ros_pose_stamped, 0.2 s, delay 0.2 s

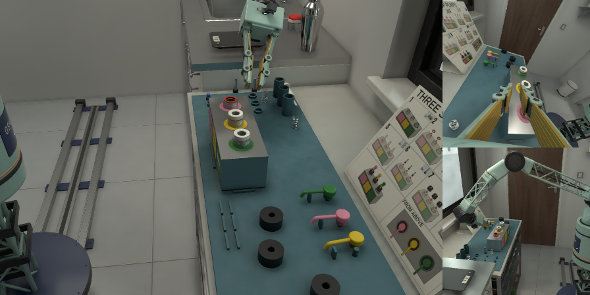R 833 -125 209, -38 -74 -56, -93 30 23, 23. Base. Camera 413 -1088 716, 26 77 -58, 95 -31 0
pose: {position: {x: 0.8332, y: -0.1251, z: 0.2086}, orientation: {x: 0.563, y: -0.682, z: 0.185, w: 0.430}}
gripper: {position: 0.0228}
base: {forward: 0.0000, left: 0.0000, turn_left: 0.000}

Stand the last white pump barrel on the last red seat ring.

pose: {position: {x: 0.9111, y: -0.0592, z: 0.2022}, orientation: {x: 0.777, y: -0.535, z: 0.124, w: 0.306}}
base: {forward: 0.0000, left: 0.0001, turn_left: 0.000}
